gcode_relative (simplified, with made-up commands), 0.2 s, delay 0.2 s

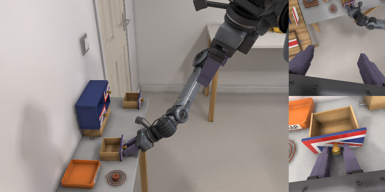R 666 -321 20, 75 -35 -56, -42 -91 0, 30. L 550 67 545, 15 -34 -93, -83 -55 7, 94. Base. Camera 904 517 819, -32 -79 -52, -92 40 -5

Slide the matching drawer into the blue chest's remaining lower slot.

T1 G91 G1 X0.0 Y0.0 Z0.0 A0.0 B0.0 C0.0 S0.0
